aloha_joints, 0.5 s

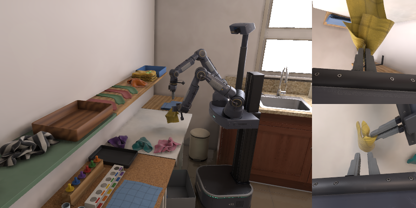R joints -12 36 1 89 -23 62 40, 505 -142 1042, 0 0 -100, 26 97 0, 15. L joints -23 64 -20 101 104 61 -158, 489 -98 953, 17 -92 -35, 98 18 0, 3. Torso joints 591. Base. Camera 808 1821 1670, -7 -94 -33, -100 7 1
[-0.393, 1.117, -0.345, 1.754, 1.808, 1.067, -2.763, 0.03, -0.202, 0.623, 0.025, 1.555, -0.402, 1.078, 0.698, 0.14, 0.591, 0.000, 0.000, 0.000]

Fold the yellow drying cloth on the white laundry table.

[-0.393, 1.117, -0.345, 1.754, 1.809, 1.067, -2.763, 0.05, -0.197, 0.614, 0.028, 1.554, -0.401, 1.088, 0.684, 0.34, 0.591, 0.000, 0.000, 0.000]
